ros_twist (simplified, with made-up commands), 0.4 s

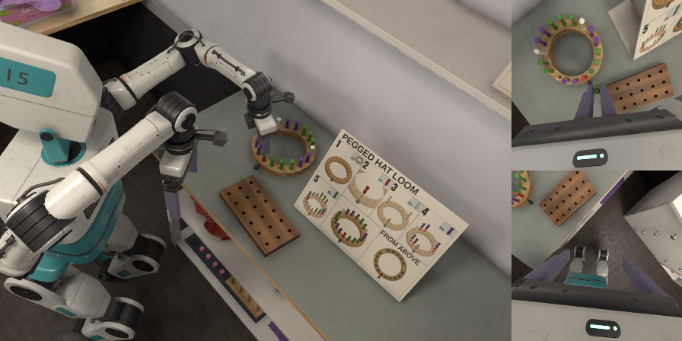R 372 -25 316, 0 0 -100, 0 -100 0, 128. L 522 300 150, 15 9 -99, 52 -86 0, 14. Base. Camera 590 -592 1178, -6 61 -79, 98 19 8

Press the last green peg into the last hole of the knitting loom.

right_twist: {linear: {x: 0.000, y: 0.000, z: 0.000}, angular: {x: 0.00, y: 0.00, z: 0.00}}
right_gripper: {position: 0.128}
left_twist: {linear: {x: -0.057, y: 0.217, z: -0.025}, angular: {x: 0.00, y: -0.01, z: 0.59}}
left_gripper: {position: 0.000}
cmd_vel: {linear: {x: 0.000, y: 0.000}, angular: {z: 0.000}}
